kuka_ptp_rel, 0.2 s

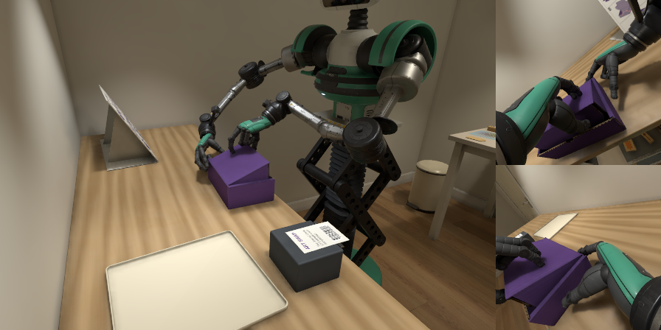R joints 61 51 -90 78 -20 35 146, 491 -108 59, -32 79 -52, 93 37 -1, 96, tips 15 -12 123, 24 105 125, 6 106 125, -10 40 66, -21 39 59. L joints 48 21 -80 116 -4 -91 77, 420 -53 110, 28 -1 -96, -96 7 -28, 55, tips 15 -11 125, 24 -81 126, 7 -82 125, -10 -40 66, -22 -39 60. Torso joints 321. Base. Camera 830 833 475, -40 -83 -39, -90 44 1

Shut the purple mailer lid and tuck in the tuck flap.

L: PTP_REL {A1 0.04, A2 -0.62, A3 3.94, A4 -0.36, A5 8.03, A6 -1.80, A7 -3.23}
L: GRIP(39.8)
